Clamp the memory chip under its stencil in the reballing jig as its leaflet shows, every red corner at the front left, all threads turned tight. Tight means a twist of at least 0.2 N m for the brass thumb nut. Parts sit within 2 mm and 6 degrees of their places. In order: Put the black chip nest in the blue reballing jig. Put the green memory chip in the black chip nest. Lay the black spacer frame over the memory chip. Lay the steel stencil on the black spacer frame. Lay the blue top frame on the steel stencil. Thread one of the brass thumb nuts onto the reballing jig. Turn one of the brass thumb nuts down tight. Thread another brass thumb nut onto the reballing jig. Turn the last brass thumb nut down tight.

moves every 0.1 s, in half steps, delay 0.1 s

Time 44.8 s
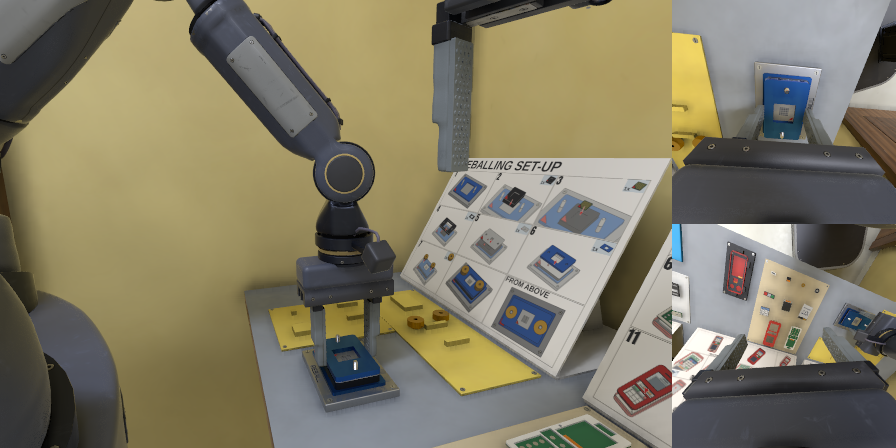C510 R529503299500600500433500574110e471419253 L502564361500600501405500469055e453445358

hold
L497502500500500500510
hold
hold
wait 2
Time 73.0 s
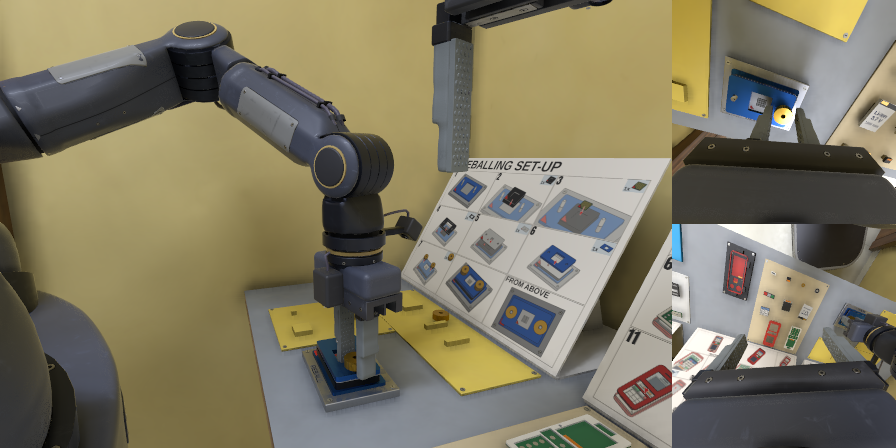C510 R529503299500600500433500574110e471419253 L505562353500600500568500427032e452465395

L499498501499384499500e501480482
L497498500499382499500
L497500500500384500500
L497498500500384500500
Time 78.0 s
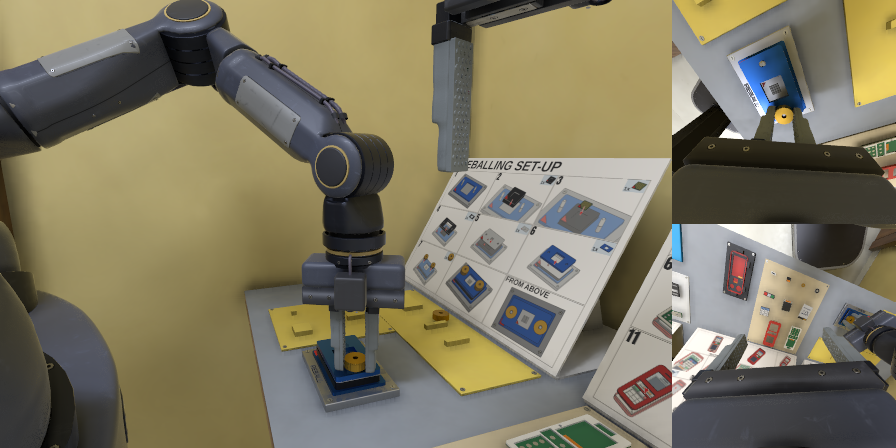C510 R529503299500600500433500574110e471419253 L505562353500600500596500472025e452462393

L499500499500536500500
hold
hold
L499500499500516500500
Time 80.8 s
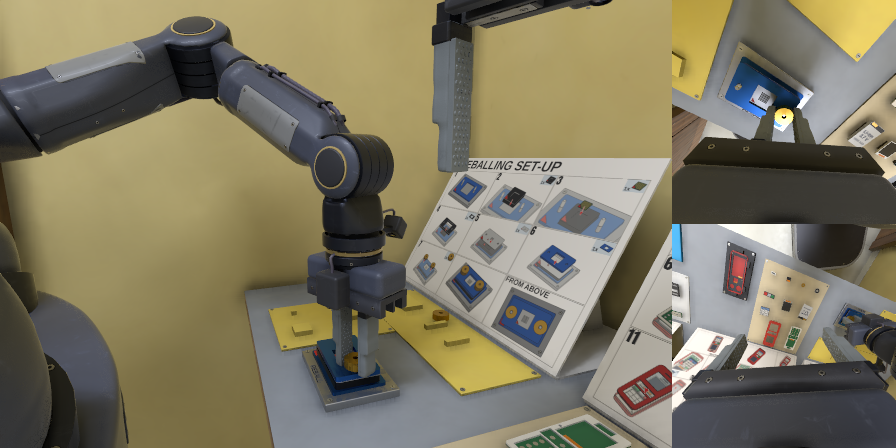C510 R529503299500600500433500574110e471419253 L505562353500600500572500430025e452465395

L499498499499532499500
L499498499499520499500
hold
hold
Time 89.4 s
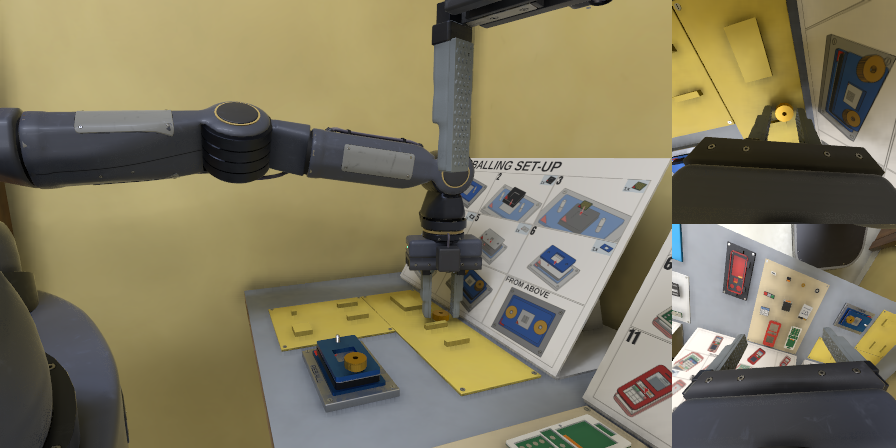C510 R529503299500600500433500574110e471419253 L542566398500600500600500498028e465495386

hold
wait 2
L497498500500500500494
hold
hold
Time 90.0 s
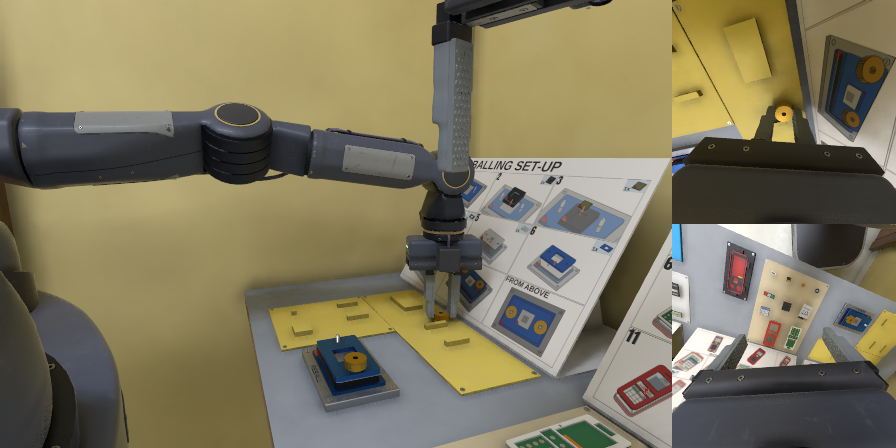C510 R529504299500600500433500574110e471419253 L542567398500600500600500498025e465496385

L496484499
L494470497500496500500
L490448496500480500500
L483438492499460499500
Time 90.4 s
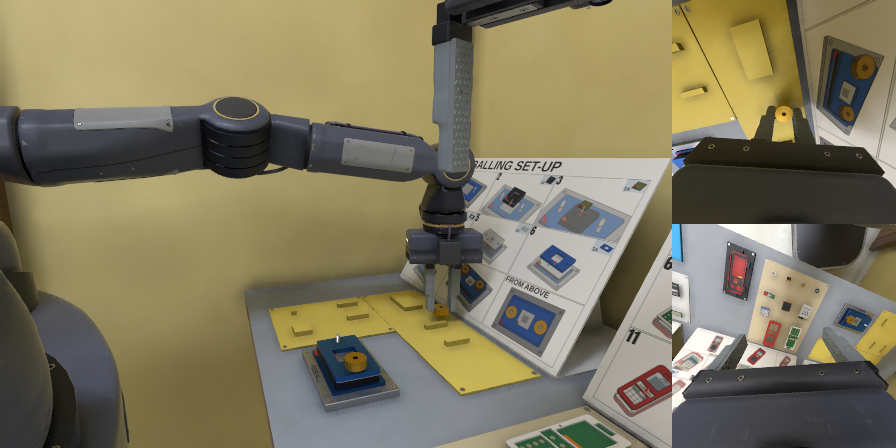C510 R529504299500600500433500574110e471419253 L541561397500600500600500504025e464491387

L472446486499434499500
L465466479500410500500
L461484475500396500500
L458494472499386499500
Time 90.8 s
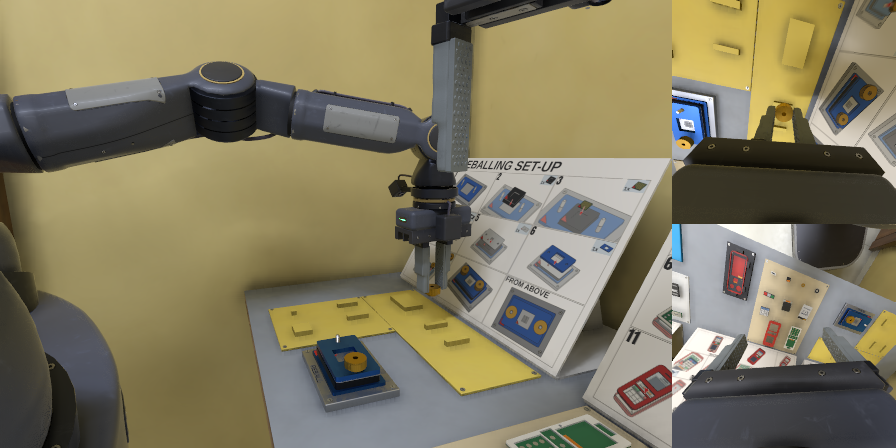C510 R529503299500600500433500574110e471419253 L535553393500600501580499560025e458477393

L455498472497384500500
L455498472497382500500e476456508
L456498471500380500500e479458502
L458498472500382500500e483456495
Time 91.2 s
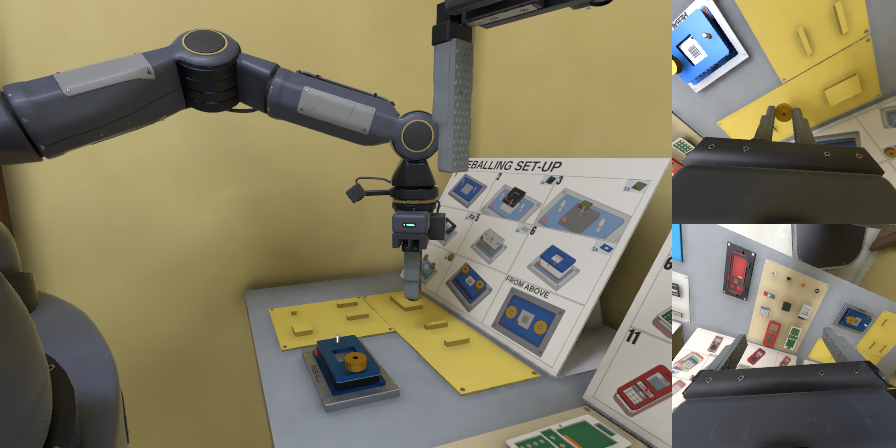C510 R529504299500600500433500574110e471419253 L526554387501600500508500600025e453467395

L458496472499382499500
L456498471497380500500
L455498472497380500500
L456498474500382500500
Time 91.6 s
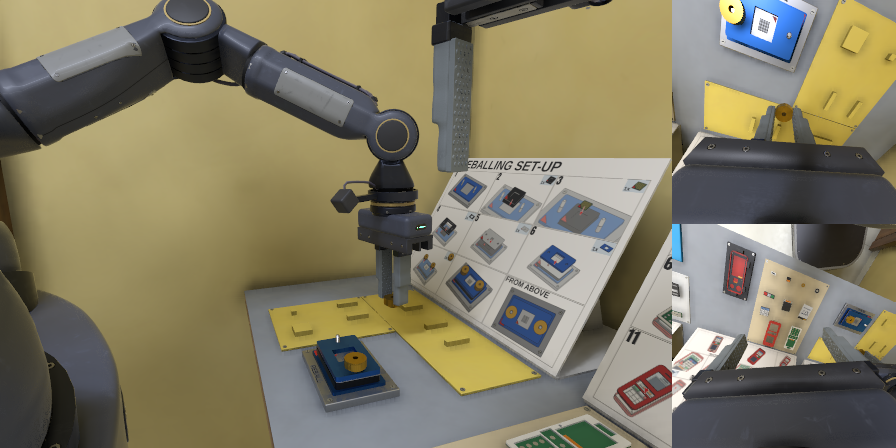C510 R529504299500600500433500574110e471419253 L518554381500600500430500572025e450457391

L456498474500380500500
L458498472499382499500
L458498472499382499500e487462464
L456498474500384500500e487464461
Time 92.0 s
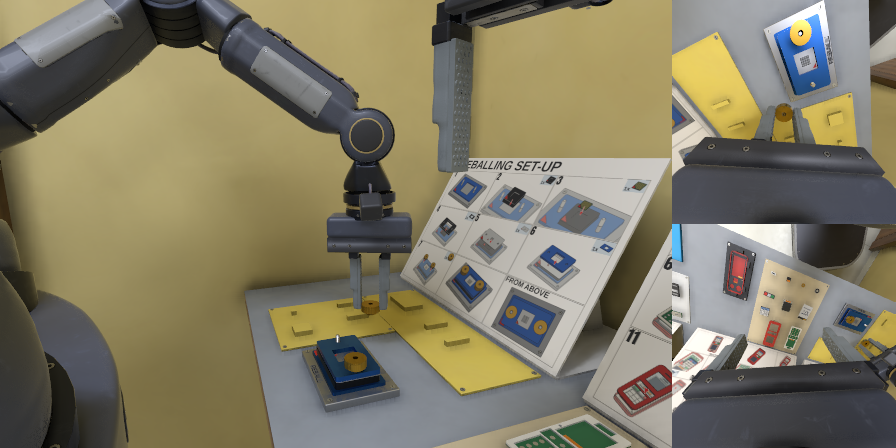C510 R529504299500600500433500574110e471419253 L509554376501600500400501494025e447447383

L455498472499384501500
L461498475497392500500
L468502479500410500500
L475508486500434500500
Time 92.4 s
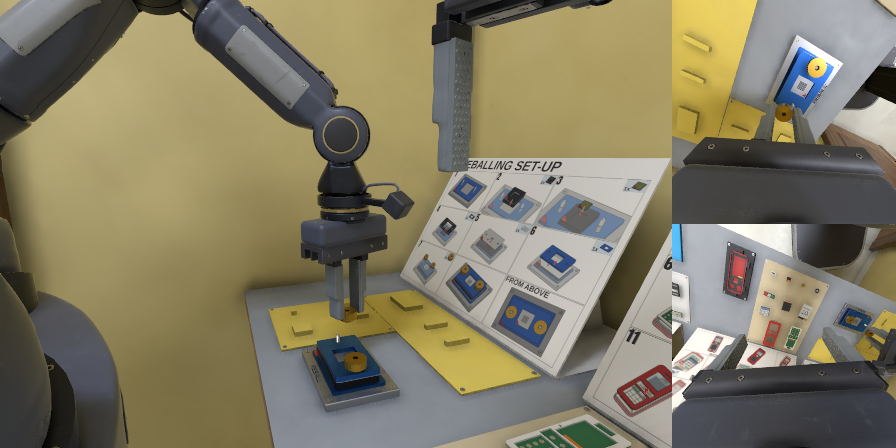C510 R529503299500600500433500574110e471419253 L501554370500600500433500425025e445440374

L484512491500462500500
L490512496500482500500
L496508499500494500500
L497502500
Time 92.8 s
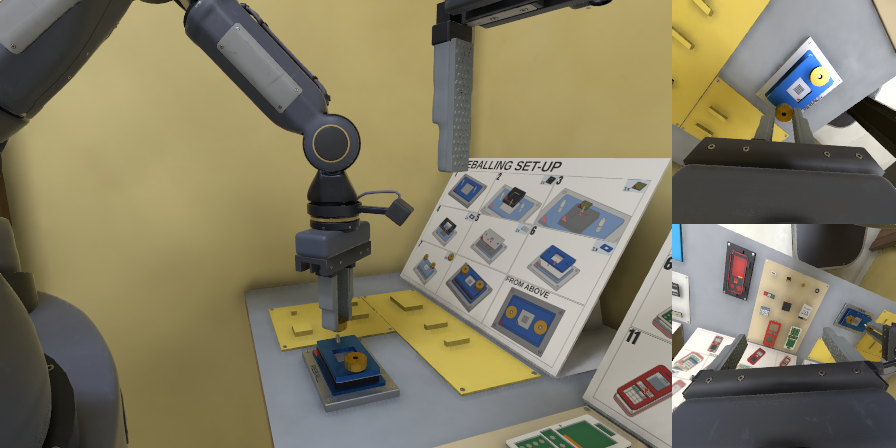C510 R529503299500600500433500574110e471419253 L499556369500600500448500414025e446440371

hold
hold
L497502500
L497506500
L497508500
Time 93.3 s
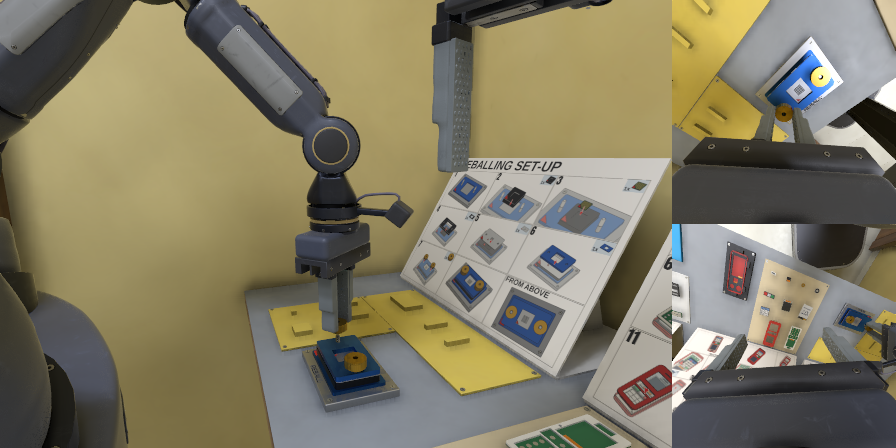C510 R529503299500600500433500574110e471419253 L499557369500600500448500414025e446441371

L497508500
L497508500
L497508500
hold
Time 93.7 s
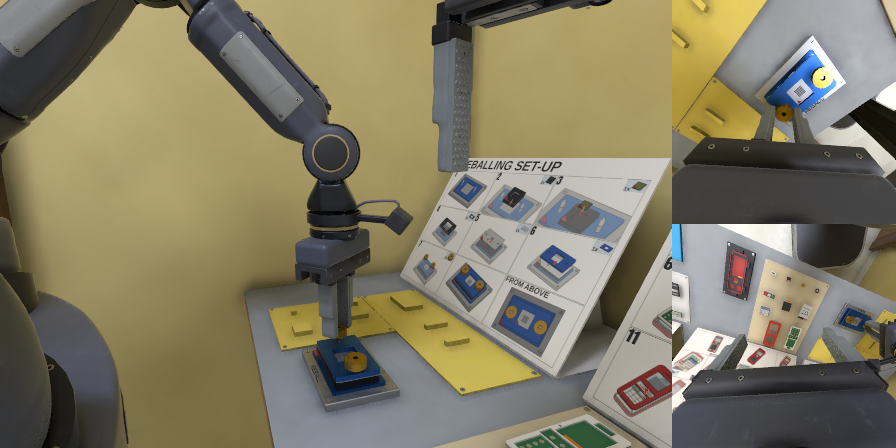C510 R529503299500600500433500574110e471419253 L499559369500600500448500414025e447442371

L499500499
hold
hold
L497500497500550500490
L496500499500600500500e495512544
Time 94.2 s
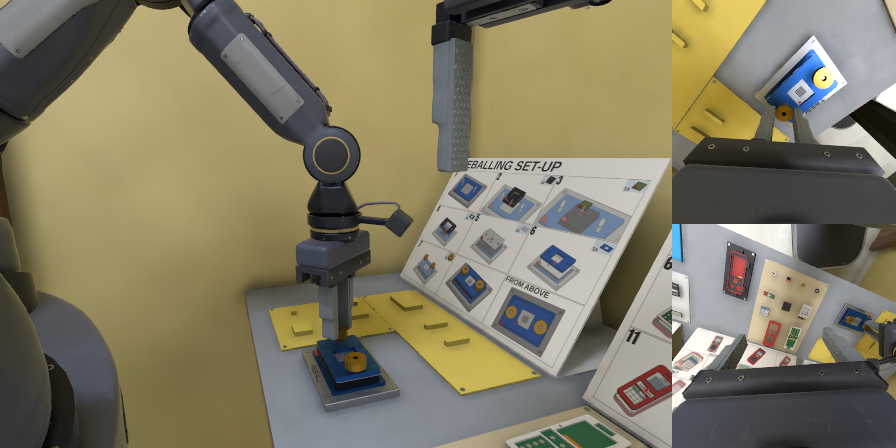C510 R529503299500600500433500574110e471419253 L499559369500600500446500416025e447442372

L496500499500622500500
L496500499500624500500
L496500499499626501500
L497500497499624501500e495524553
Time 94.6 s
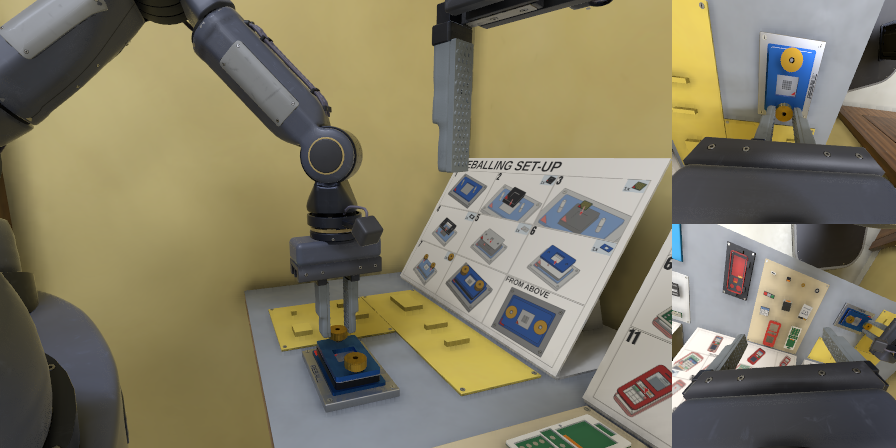C510 R529504299500600500433500574110e471419253 L499559369501600501401501487025e446445382

L497500497500626500500
L496500499500626500500
L496502499499624501500
L496502499499626501500e495532544
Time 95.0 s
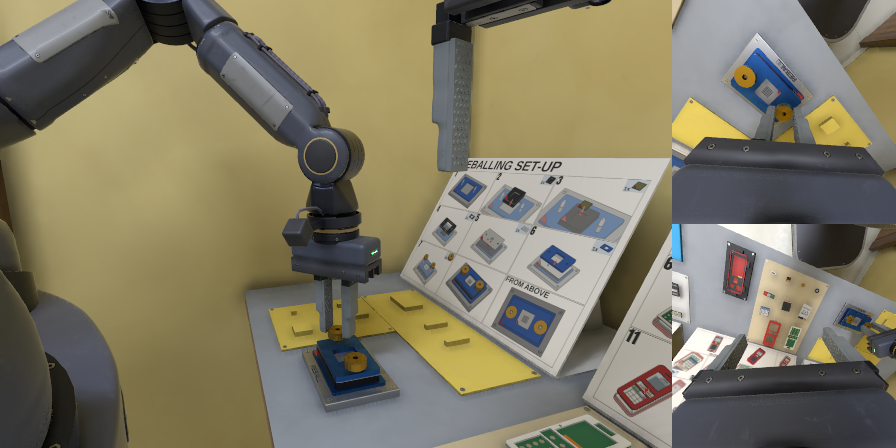C510 R529503299500600500433500574110e471419253 L499559369501600500428500569025e444449391

L496502499501626501500
L496500499501624501500
L496500499500624500500e496532537
L496500499499624501500
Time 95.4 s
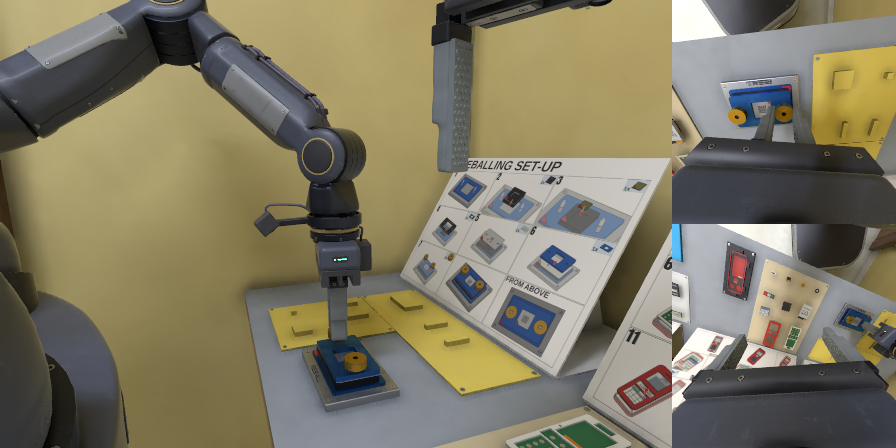C510 R529503299500600500433500574110e471419253 L499559369500600500510500599025e443455398

L496500499500624500500
L496500499500628500500
L496500499501624501500e498534528
L496500499501624501500
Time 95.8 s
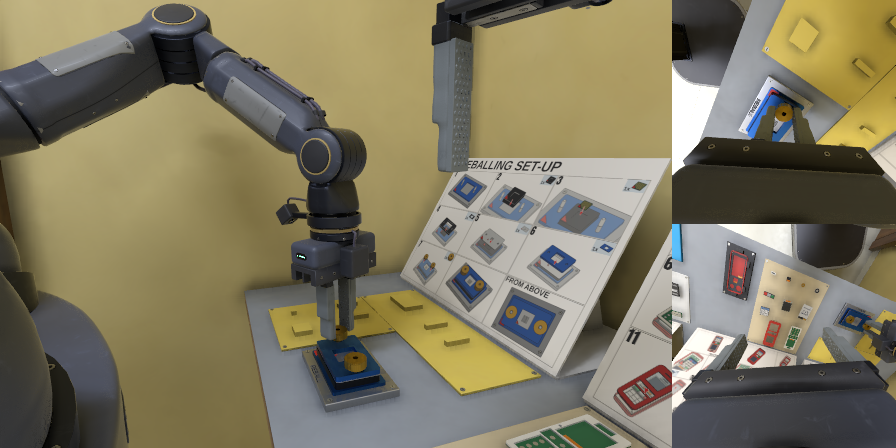C510 R529503299500600500433500574110e471419253 L499559369501600500584499554025e442460404

L496500499500626500500
L496500499500626500500
L496500499500622500500e498532520
L496502499500626500500
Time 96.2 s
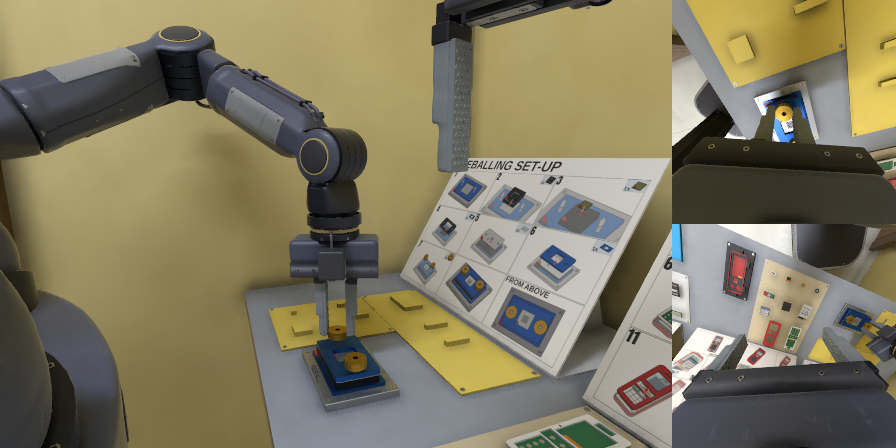C510 R529503299500600500433500574110e471419253 L499559369501600500595500469025e441466409

L496502499499626501500
L496502499500618503510e499530516
L496502499500576500508
L496502499500530500500
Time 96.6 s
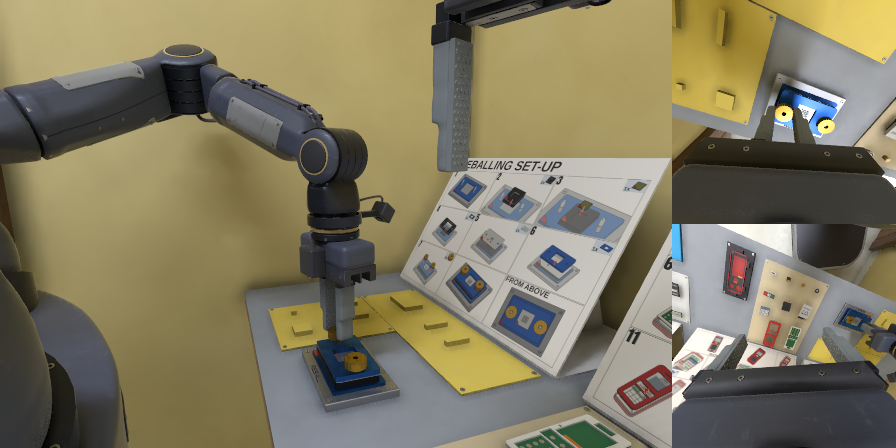C510 R529503299500600500433500574110e471419253 L499559369500600500539500408025e440471412

hold
L500498500500492500500
L500498500500450500500
L499500501500404500500
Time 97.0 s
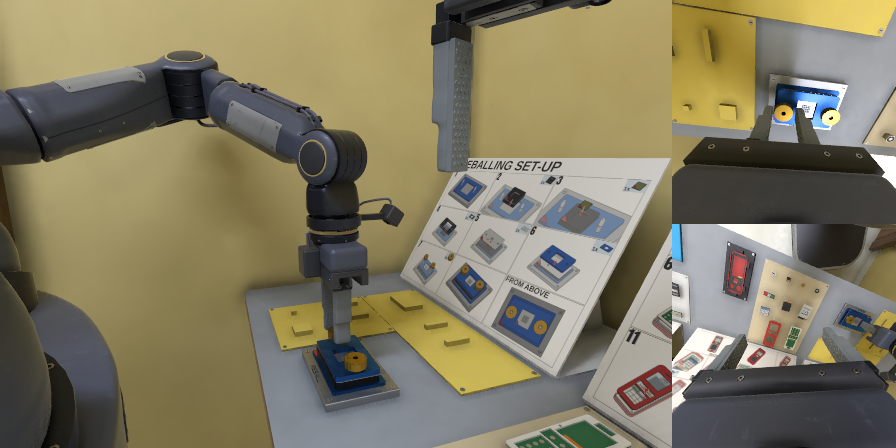C510 R529503299500600500433500574110e471419253 L499560369500600500540500408033e441470411

L497502500500382500500e504480487
L497502500500374500500
L497500500500374500500
L499500499500376500500e502478483
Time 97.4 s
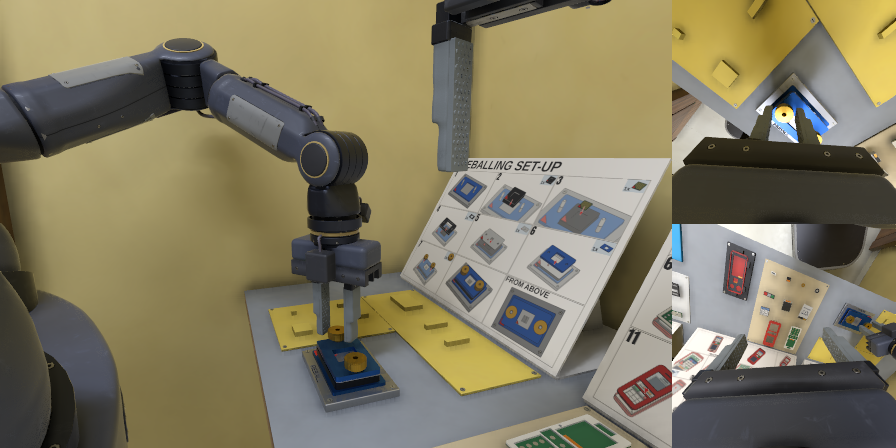C510 R529503299500600500433500574110e471419253 L499560369500600500595500469033e442465407

L497500500500376500500
L497500500500374500500
L499500499501374499500
L497502500500376500500e506478478
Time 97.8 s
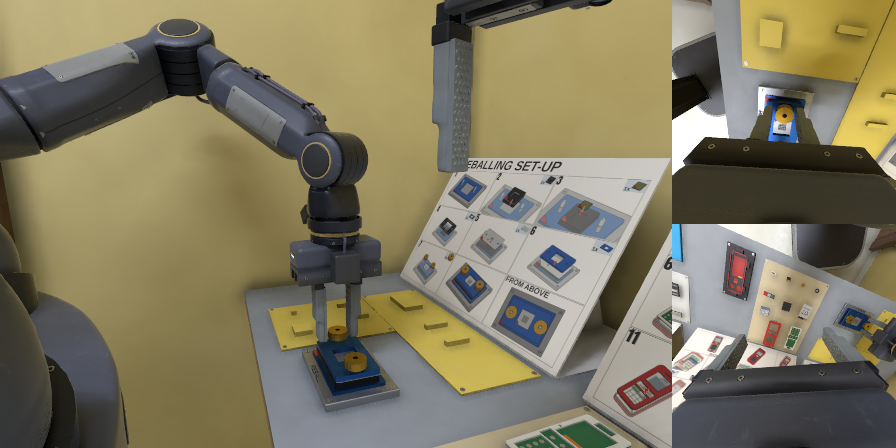C510 R529503299500600500433500574110e471419253 L499561369500600500583500556033e443460402

L497502500499378499500
L499500501499378499500
L499498499500376500500
L499498499500378500500e507478471
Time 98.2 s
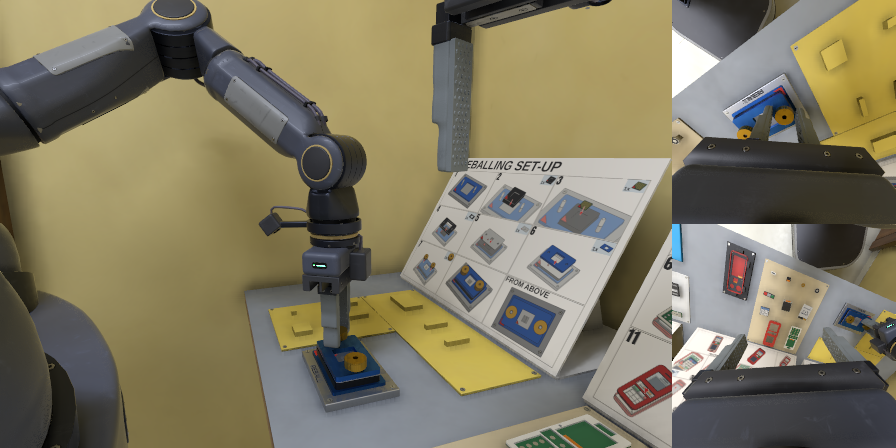C510 R529503299500600500433500574110e471419253 L499561369500600500509500600033e444454397

L497500500500374500500
L497500500500374500500
L497498500500376500500
L497498500500378500500
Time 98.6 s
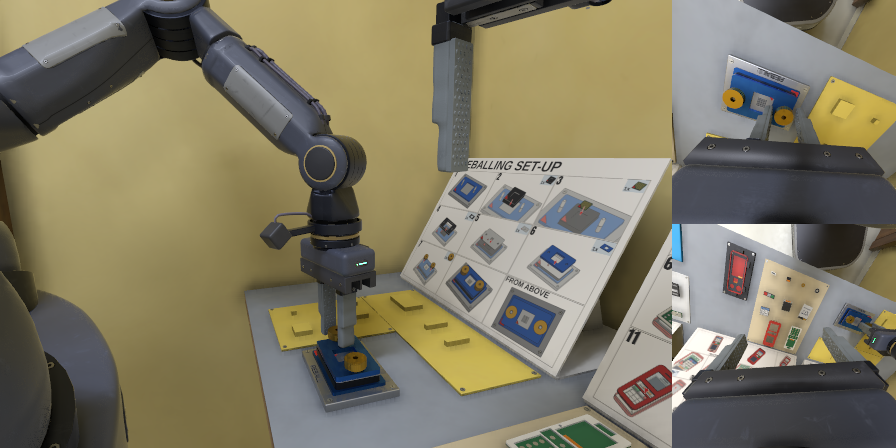C510 R529503299500600500433500574110e471419253 L499561369500600500428500569033e446449389

L497498500499376499500e504482463
L499498499500376497500
L497498500500376500500
L497498500500376500500e509486457
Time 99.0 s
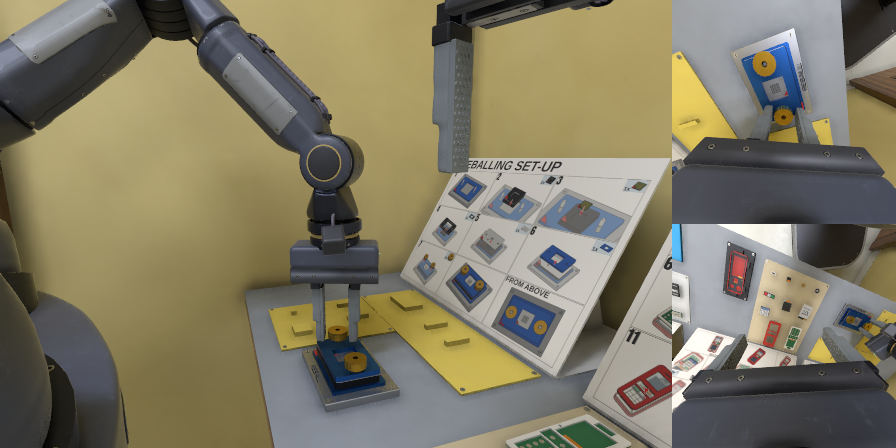C510 R529503299500600500433500574110e471419253 L499561369500600500401500487033e447445380

L499498501500374500500
L497500500500384500468
L499498499500426500500
L497498500
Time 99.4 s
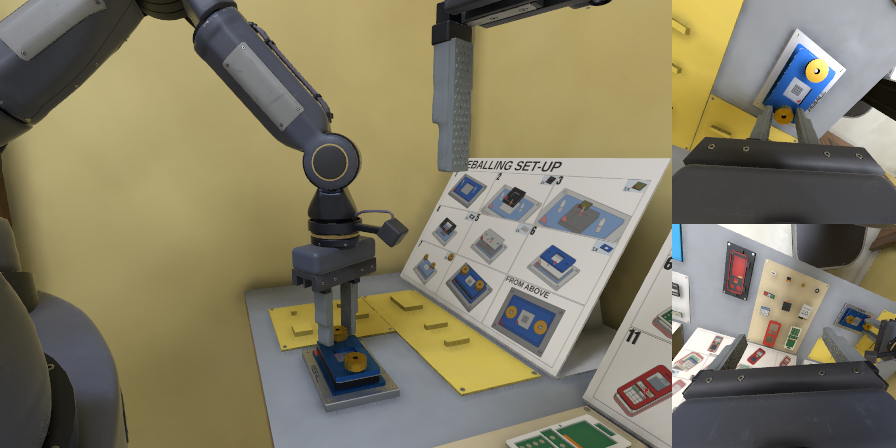C510 R529503299500600500433500574110e471419253 L499561369500600500445500417033e448443372

L499498501501496499500
hold
hold
hold
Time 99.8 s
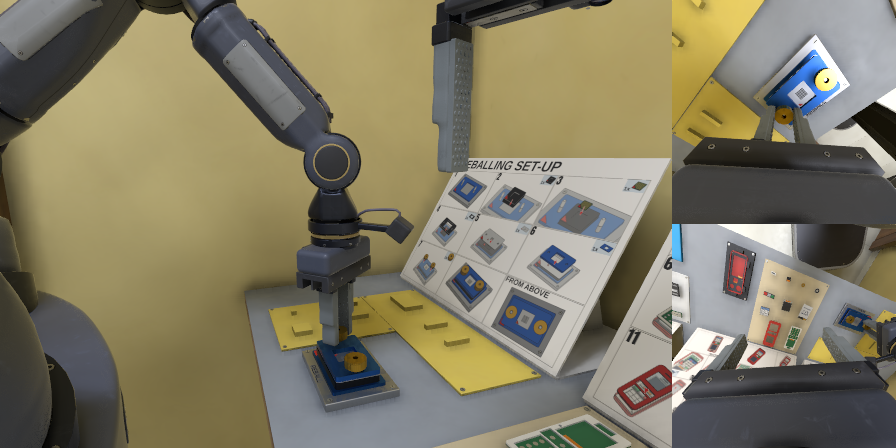C510 R529503299500600500433500574110e471419253 L499561369500600500449500414025e448443371

hold
L496500499500550500500
L496500499500600500500e494512546
L496500499500624500500
L496500499500626500500
